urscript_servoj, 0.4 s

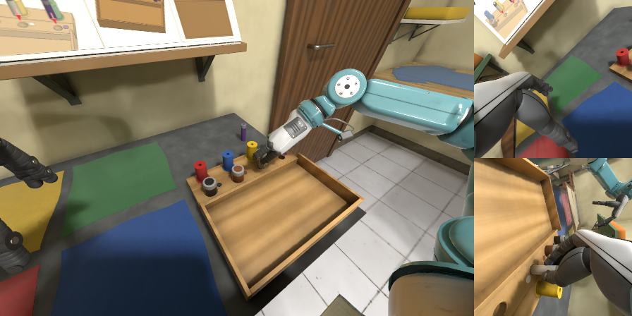R joints 84 89 -55 123 125 -57 -85, 488 -279 67, 49 16 -86, -21 98 6, 11, tips 15 31 125, 22 55 126, 4 58 125. L joints 145 37 -82 129 92 -96 93, 461 105 187, 0 0 -100, -100 0 0, 96, tips 15 12 123, 21 -106 124, 4 -106 125. Torso joints 85. Base. Head -32 42. Camera 250 -44 358, 63 -39 -67, -53 -85 0
servoj([1.4730, 1.5543, -0.9601, 2.1526, 2.1871, -0.9995, -1.4794]) # right
rq_move(226) # right
set_thumb([0.015, 0.031, 0.125]) # right
set_index([0.022, 0.055, 0.126]) # right
set_middle([0.004, 0.058, 0.125]) # right
servoj([2.5360, 0.6417, -1.4281, 2.2579, 1.6056, -1.6827, 1.6159]) # left
rq_move(0) # left
set_thumb([0.015, 0.012, 0.123]) # left
set_index([0.021, -0.106, 0.124]) # left
set_middle([0.004, -0.106, 0.125]) # left
set_torso([0.085])
set_base([0.000, 0.000, 0.0000])
set_head([-0.5581, 0.7340])

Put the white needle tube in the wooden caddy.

servoj([1.4449, 1.5591, -0.9797, 2.1584, 2.1768, -0.9650, -1.5053]) # right
rq_move(255) # right
set_thumb([0.016, 0.043, 0.121]) # right
set_index([0.020, 0.046, 0.123]) # right
set_middle([0.004, 0.056, 0.124]) # right
set_base([0.000, 0.000, -0.0001])
set_head([-0.5606, 0.7330])
